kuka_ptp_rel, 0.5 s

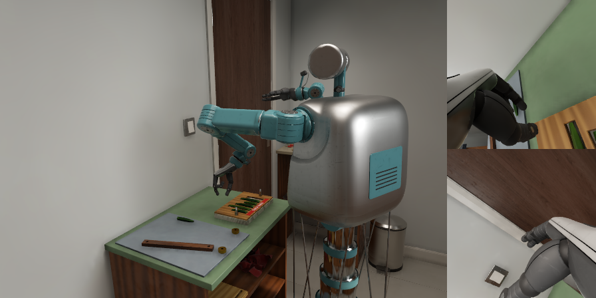R joints 50 0 -17 135 21 -95 111, 464 -29 507, 37 93 -3, 90 -37 -23, 96, tips 15 -12 123, 21 106 124, 4 106 125. L joints 99 31 -129 108 64 -92 124, 421 275 99, -25 24 -94, -67 -74 -1, 15, tips 15 -25 124, 16 -67 125, 7 -44 74. Torso joints 417. Base. Camera -719 957 615, 83 -51 -23, -53 -85 -4

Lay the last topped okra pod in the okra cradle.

L: PTP_REL {A1 -3.78, A2 14.04, A3 3.13, A4 9.62, A5 -21.21, A6 3.93, A7 -18.94}
L: GRIP(15.2)
